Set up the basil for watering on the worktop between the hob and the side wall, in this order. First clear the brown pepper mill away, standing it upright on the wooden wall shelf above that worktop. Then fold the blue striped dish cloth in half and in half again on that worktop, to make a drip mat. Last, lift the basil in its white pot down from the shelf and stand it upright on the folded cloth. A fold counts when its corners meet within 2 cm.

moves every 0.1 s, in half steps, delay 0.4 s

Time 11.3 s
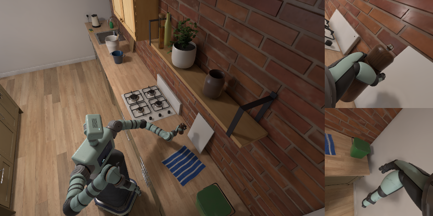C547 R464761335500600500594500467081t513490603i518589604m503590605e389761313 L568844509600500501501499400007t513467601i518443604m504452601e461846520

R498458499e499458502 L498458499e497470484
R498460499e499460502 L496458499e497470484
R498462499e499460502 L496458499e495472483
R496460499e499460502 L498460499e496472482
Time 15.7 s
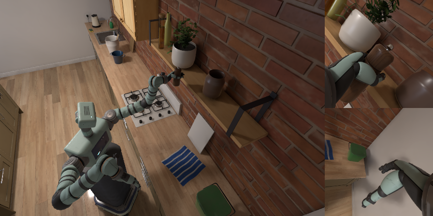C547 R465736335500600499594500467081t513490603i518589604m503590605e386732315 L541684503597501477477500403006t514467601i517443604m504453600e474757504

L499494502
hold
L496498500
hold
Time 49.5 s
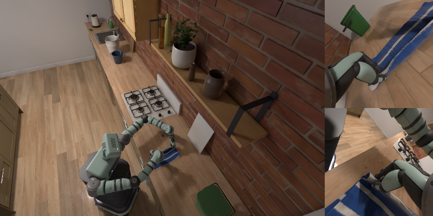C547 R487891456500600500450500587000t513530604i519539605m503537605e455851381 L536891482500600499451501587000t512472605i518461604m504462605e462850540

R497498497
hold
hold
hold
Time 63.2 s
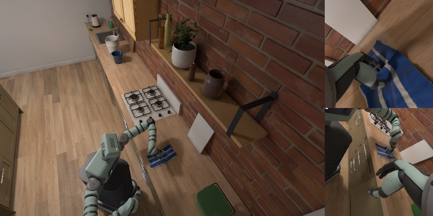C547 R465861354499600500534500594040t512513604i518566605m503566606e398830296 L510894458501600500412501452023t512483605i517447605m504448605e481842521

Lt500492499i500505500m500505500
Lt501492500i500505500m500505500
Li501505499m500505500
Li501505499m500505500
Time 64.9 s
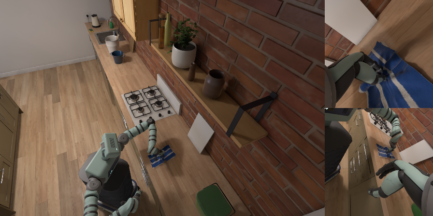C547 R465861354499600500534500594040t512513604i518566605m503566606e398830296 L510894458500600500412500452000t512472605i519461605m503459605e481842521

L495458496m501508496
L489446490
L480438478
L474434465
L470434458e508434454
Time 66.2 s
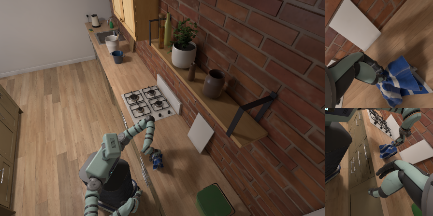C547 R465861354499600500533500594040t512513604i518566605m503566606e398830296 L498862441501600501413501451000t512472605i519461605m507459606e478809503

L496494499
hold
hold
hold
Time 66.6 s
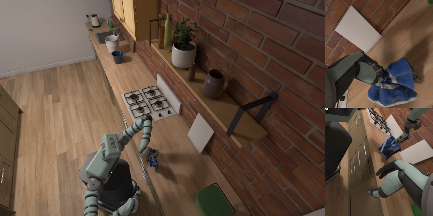C547 R465861354499600500533500594040t512513604i518566605m503566606e398830296 L495854436501600500413501452000t512472605i519461605m507459606e475802499

hold
L499498504
L501498504
hold
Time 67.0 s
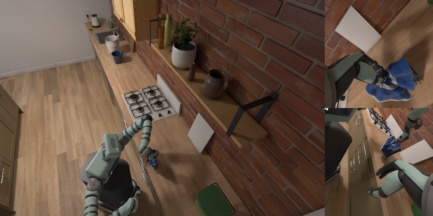C547 R465861354499600500534500594040t512513604i518566605m503566606e398830296 L495854436500600500412501452000t512472605i519461605m507459606e474801498

hold
hold
hold
hold
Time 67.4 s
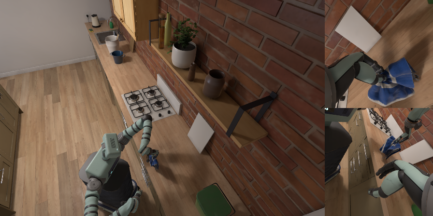C547 R465861354499600500534500594040t512513604i518566605m503566606e398830296 L495854436500600500412500452000t512472605i519461605m507459606e474801499

hold
hold
hold
hold
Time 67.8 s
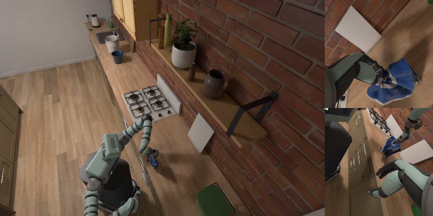C547 R465861354499600500534500594040t512513604i518566605m503566606e398830296 L495854436500600500412501452000t512472605i519461605m507459606e474801499

hold
hold
hold
hold
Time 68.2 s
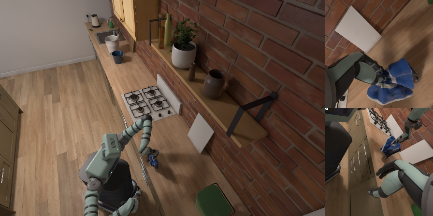C547 R465861354499600500534500594040t512513604i518566605m503566606e398830296 L495854436500600500412501452000t512472605i519461605m507459606e474801499

hold
hold
hold
hold
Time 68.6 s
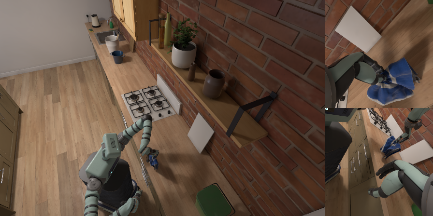C547 R465861354499600500534500594040t512513604i518566605m503566606e398830296 L495854436500600500412501452000t512472605i519461605m507459606e474801499

hold
hold
hold
hold
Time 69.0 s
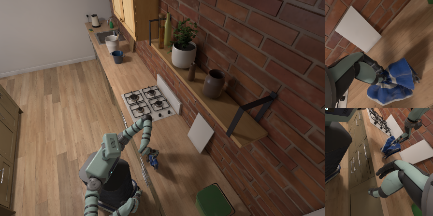C547 R465861354499600500534500594040t512513604i518566605m503566606e398830296 L495854436500600500412501452000t512472605i519461605m507459606e474801499

hold
L506508506e502502501
L515518512e502504507
L527524520e502510511
L538528524e507518517
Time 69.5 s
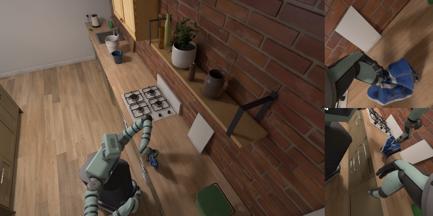C547 R465861354499600500534500594040t512513604i518566605m503566606e398830296 L495854436500600500412501452000t512472605i519461605m507459606e474801499

L547524529
L550520533
L552518533
L553520531
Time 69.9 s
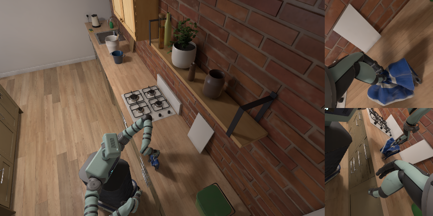C547 R465861354499600500533500594040t512513604i518566605m503566606e398830296 L500859439500600501412500452000t512472605i519461605m507459606e475803501

L551522531
L547526529
L544532526
L540536525
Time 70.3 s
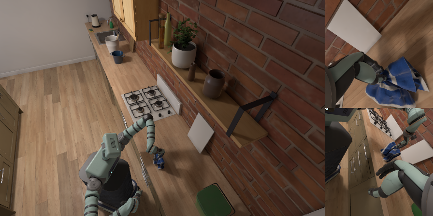C547 R465861354499600500534500594040t512513604i518566605m503566606e398830296 L510864445500600500412500452000t512472605i519461605m507459606e476808506

L538538524
L536540523
L537538522e513536507
L535536521
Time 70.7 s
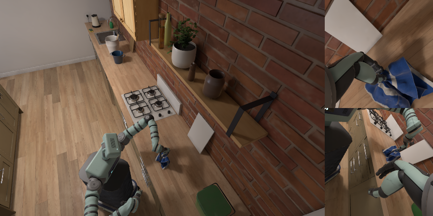C547 R465861354499600500534500594040t512513604i518566605m503566606e398830296 L521870451500600500413500452000t512472605i519461605m507459606e478815510

L531532520
L526526518
L524524517
L524524517
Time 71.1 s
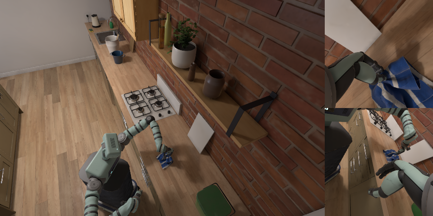C547 R465861354499600500534500594040t512513604i518566605m503566606e398830296 L530880456500600500412500452000t512472605i519461605m507459606e480822512

L524524515
L524524515
L522522514
L518516510
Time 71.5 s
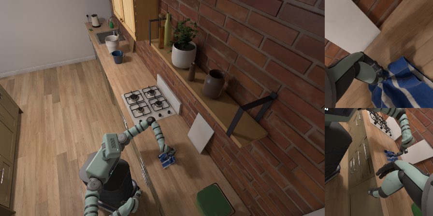C547 R465861354499600500534500594040t512513604i518566605m503566606e398831296 L537887460500600500412500452000t512472605i519461605m507459606e482827513

L509508505
hold
hold
L499500502
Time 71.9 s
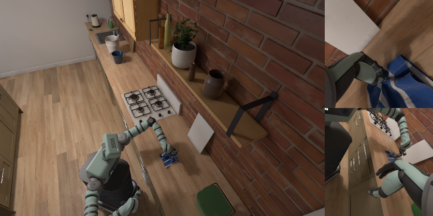C547 R465861354499600500534500594040t512513604i518566605m503566606e398831296 L543893463500600500412500452000t512472605i519461605m507459606e483830513

Lm497507496
Lt502485495i498505498m497502498
L497498501t501499499i499492501m498490500
Lt501509500i499481501m500482500
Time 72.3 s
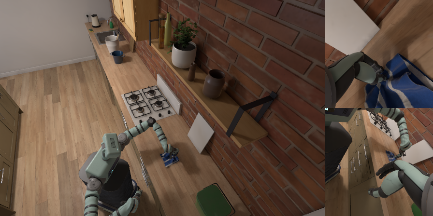C547 R465861354499600500534500594040t512513604i518566605m503566606e398831296 L544894463500600500412500452000t512472605i519460605m507459606e483831513

L497496501t501512500i500480500
L497494501t500514500i499483499m500488499
L498492499t500510500i499493500m500494500
L500486500t500503500m500497500
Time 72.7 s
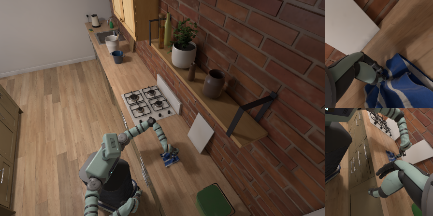C547 R465861354499600500534500594040t512513604i518566605m503566606e398831296 L544894464500600500412500452000t512471605i519459605m503458606e483831513

L501478503t500499500m500498500
L501472503
L501468503t500501500i500498500m500497500
L501460503i500497500m500497500
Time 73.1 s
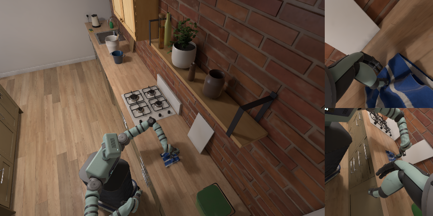C547 R465861354499600500534500594040t512513604i518566605m503566606e398831296 L544893464500600500412500452031t513483604i518439605m504441605e483831514

L501454503i500498500m500498500
L501456503t500503500i500497500m500497500
L501464503
L499478502
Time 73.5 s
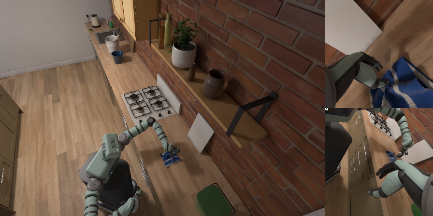C547 R465861354499600500534500594040t512513604i518566605m503566606e398831296 L545888464500600500412501452032t513483604i517439606m503439605e482829514

hold
hold
L486498493t500501500i500499500m500499500
L471498486t500502500i500498500m500498500
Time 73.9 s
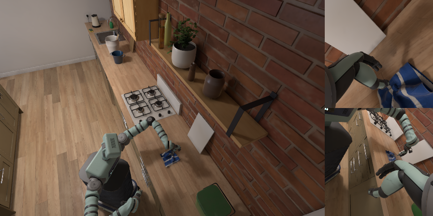C547 R465861354499600500534500594040t512513604i518566605m503566606e398831296 L546880465500600500412500452038t513486605i517435606m503435605e481826514

L457498478t500503500i500497500
L444498472t500502500i500498500
L441498469t500503500i500497500m500497500
L443498469
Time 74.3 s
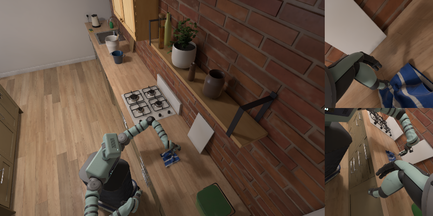C547 R465861354499600500534500594040t512513604i518566605m503566606e398831296 L544879464500600500412501452040t513487605i517434606m503434605e481826514

L454498475t500503500i500497500m500497500
L466498482
L482498491
L492498499
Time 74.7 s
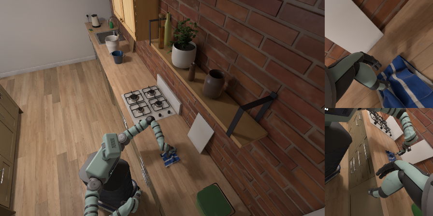C547 R465861354499600500533500594040t512513604i518566605m503566606e398831296 L533879457501600500412501452045t512490605i518431606m503432605e480823513

hold
hold
L504498501500496500500i500501500
L510502501500490500500t500499500m500501500
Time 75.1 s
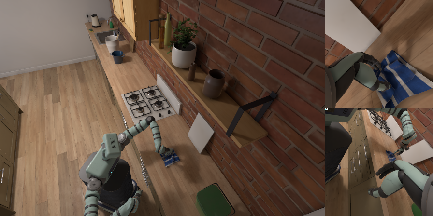C547 R465861354499600500533500594040t512513604i518566605m503566606e398831296 L527880454501600500412501452050t512492605i518429606m503430605e481822512

L517508500501484498500t500496500
L522512499501480498500t501491500i500504500m500503500
L525514500500476500500t500499500i500500499m500501500
L529516502500474500500t500494499i500504499m500503499
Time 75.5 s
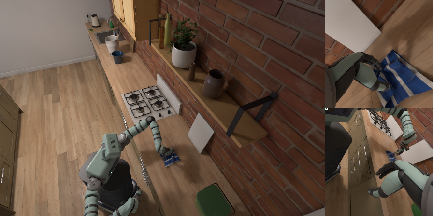C547 R465861354499600500534500594040t512513604i518566605m503566606e398831296 L528880454500600500414500450050t512492605i518429606m503430605e481822512

L525516502501478498500t500502500i500501500m500502500
L518516502501482498500t500501500
L510518501501488498500
L504522499501494498500
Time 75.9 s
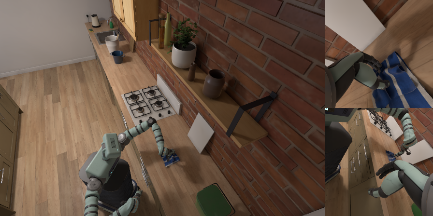C547 R465861354499600500534500594040t512513604i518566605m503566606e398831296 L533883454500600501423501436043t513487605i518432605m503431605e484823506

L500524500
L499524502
L499522502
L497518501
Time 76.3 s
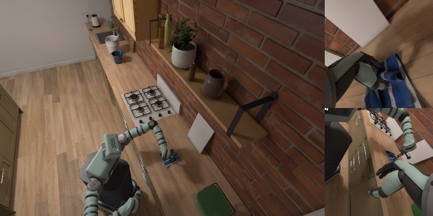C547 R465861354499600500534500594040t512513604i518566605m503566606e398831296 L537888454501600501431502427042t513488604i518433605m503433605e487824501

L497512501
hold
Li500501500
hold
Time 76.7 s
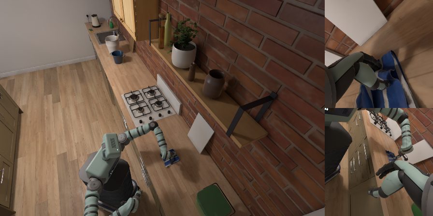C547 R465861354499600500534500594040t512513604i518566605m503566606e398831296 L538894454501600502432502427042t513488604i518433605m503433605e488827500

Lt500502500
L497506501
L497508501
L497506501
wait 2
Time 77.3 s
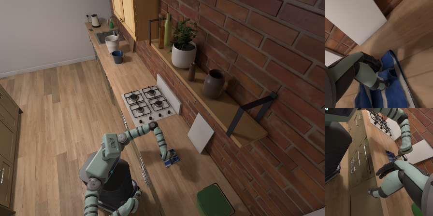C547 R465861354499600500533500594040t512513604i518566605m503566606e398831296 L537894454502600501432502427042t513487604i518433605m503433605e488828500

L498504499499500502500t500505501i501499500m500497500
L495504496
L493504495t500508500i501497499m500494500
L493504495t500508500i500497499
L495502496t500511500i500495500m500493500
L494502498t500511500i500495500
L492502497t500512499i500493500m500493500
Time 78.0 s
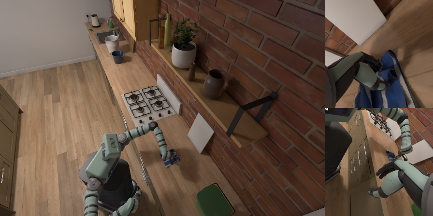C547 R465861354499600500533500594040t512513604i518566605m503566606e398831296 L537894454501600501432501427044t513488605i518432605m503432605e488828500

L492504497t501511499i500494500
L494504498t501512498i500492500m500493500
L494502498
L495502496t501512498i499493499m500493500
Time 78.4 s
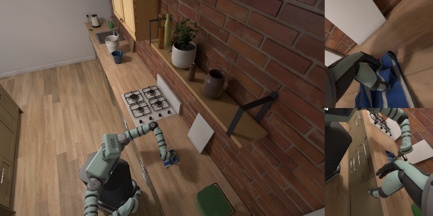C547 R465861354499600500534500594040t512513604i518566605m503566606e398831296 L536894453501600501432501427055t512494605i518428605m503426605e488828499

L494504498m500494500
L494502498t501506499i499494499m501493500
L496502499t500503500i500495500
L496504499t500503500i500495500m501493500
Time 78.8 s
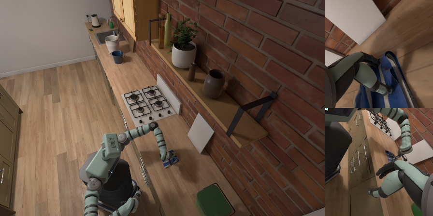C547 R465861354499600500534500594040t512513604i518566605m503566606e398831296 L536894452501600501432501427071t513504603i518421605m503421605e489827498

L494502498t500501500
hold
Lt500499501i500501501m500497501
Lt500499501i500502501m500498501
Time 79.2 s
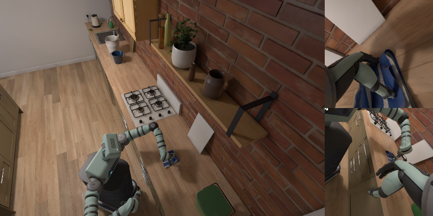C547 R465861354499600500534500594040t512513604i518566605m503566606e398831296 L535895451501600501432502427080t513510603i517414604m504416605e489827498

Lt500498501i500503501m499499501
Lt500493501i500504501m499501500
L499496502t500486502i500509502m500504500
L499482504t500479502i500512502m500507500
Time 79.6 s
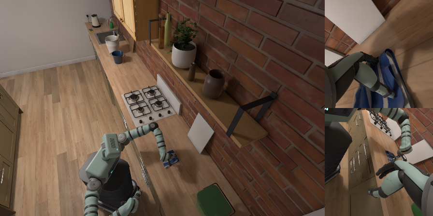C547 R465861354499600500533500594040t512513604i518566605m503566606e398831296 L534895450501600501432502427080t513509603i517412604m504413605e489827498

L499466502t500479501i500513502m500508500
L498456499500506500500
L496462494500516500500t500489499i500507500m500505500
L497476490500524500500t500507499i501501498m500507500
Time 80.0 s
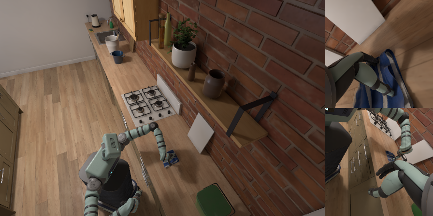C547 R465861354499600500534500594040t512513604i518566605m503566606e398831296 L534894450501600501432501427072t513501605i517418606m504415605e488826498

L498492493500518500500t500515499i501494498m500501500
Lt500518499i500490498m500496500
Lm500495500
hold
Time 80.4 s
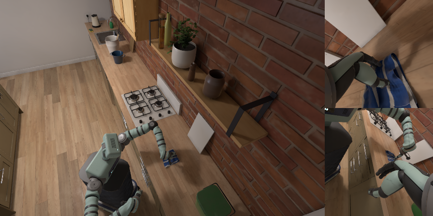C547 R465861354499600500534500594040t512513604i518566605m503566606e398831296 L535887450501600501428501431046t513484606i517429607m504422605e487824500

hold
L496492499500504500500
L498488495501510498500t500497500i500503500m500503500
L500490489499522497500t500495501i500504501m500502500
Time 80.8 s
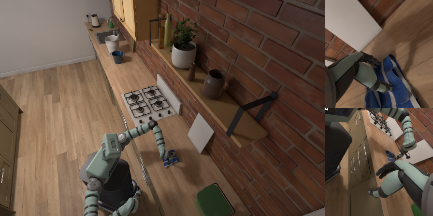C547 R465861354499600500534500594040t512513604i518566605m503566606e398831296 L535886449501600501422501437066t513500605i518421605m504421605e487824501

L498494487500532500500t500499500i500502500m500501500
L498494487500536500500t500496500i500504500m500505500
L498494487500536500500i500504500
L499494485500536500500i500505500m500505500
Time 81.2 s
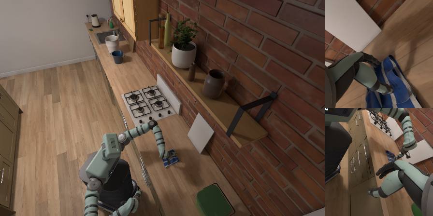C547 R465861354499600500534500594040t512513604i518566605m503566606e398831296 L535885448502600501419502442065t513500605i517422605m504422605e486825502

L499494485498534499500t500496500i500505500m500505500
L498494487497530501500t500496500i500505500m500505500
L499494491499526502500i500505500m500505500
L500496494500520500500t500496500m500504500
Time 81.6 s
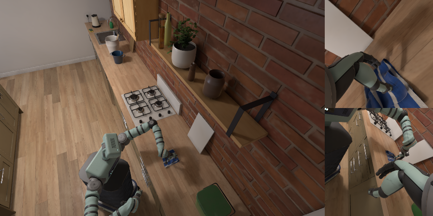C547 R465861354499600500534500594040t512513604i518566605m503566606e398831296 L535884445502600501407502463058t513496605i517426605m504426605e486826505

L499496496500512500500t500496500m500503500
L499496497498506499500t500496500
Lt500498500i500502500
Lt499500500i500501500
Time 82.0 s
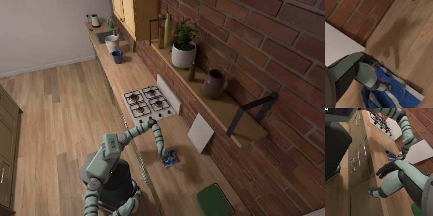C547 R465861354499600500534500594040t512513604i518566605m503566606e398831296 L535884442501600500401501487047t513492605i517432605m504432605e485829509

Lt500497500i500502500m500501500
L497498503t500499500i501500500
L494496504500506500500
L494496506500512500500i500499500m500499500
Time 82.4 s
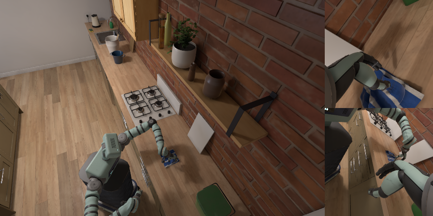C547 R465861354499600500533500594040t512513604i518566605m503566606e398831296 L535884441501600500400501492042t513488605i517434605m504434605e485829509

L490496509500520500500i500499500
L490496511500526500500t500501500i500499500
L488496515500530500500
L488498517500534500500i500499500m500499500
L488496515500536500500
